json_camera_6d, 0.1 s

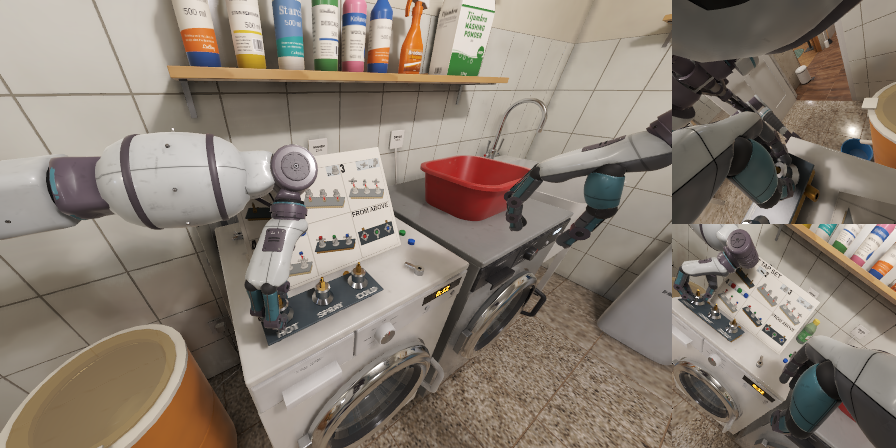R 364 7 397, 0 86 51, -61 -41 68, 47, tips 21 24 153, 30 91 155, 6 92 155. L -110 156 429, 2 85 52, 11 -52 85, 22, tips 21 -37 153, 31 -77 154, 6 -81 154. Base. Head -8 31. Camera 414, 0 -85 -52
{"right": {"position": [0.364, 0.007, 0.397], "rotation": [-0.791, 0.312, -0.526, -0.611, -0.409, 0.677], "gripper": 0.047, "thumb": [0.021, 0.024, 0.153], "index": [0.030, 0.091, 0.155], "middle": [0.006, 0.092, 0.155]}, "left": {"position": [-0.110, 0.156, 0.429], "rotation": [-0.993, -0.041, 0.108, 0.114, -0.517, 0.848], "gripper": 0.022, "thumb": [0.021, -0.037, 0.153], "index": [0.031, -0.077, 0.154], "middle": [0.006, -0.081, 0.154]}, "base": [0.000, 0.000, 0.000], "head": [-0.133, 0.547]}

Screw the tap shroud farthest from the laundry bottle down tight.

{"right": {"position": [0.365, 0.008, 0.397], "rotation": [-0.791, 0.311, -0.526, -0.611, -0.411, 0.676], "gripper": 0.046, "thumb": [0.021, 0.025, 0.153], "index": [0.030, 0.091, 0.155], "middle": [0.006, 0.092, 0.155]}, "left": {"position": [-0.109, 0.157, 0.429], "rotation": [-0.878, -0.247, 0.409, 0.478, -0.460, 0.749], "gripper": 0.007, "thumb": [0.022, -0.058, 0.146], "index": [0.030, -0.065, 0.150], "middle": [0.007, -0.072, 0.151]}, "base": [0.000, 0.000, 0.000], "head": [-0.134, 0.546]}
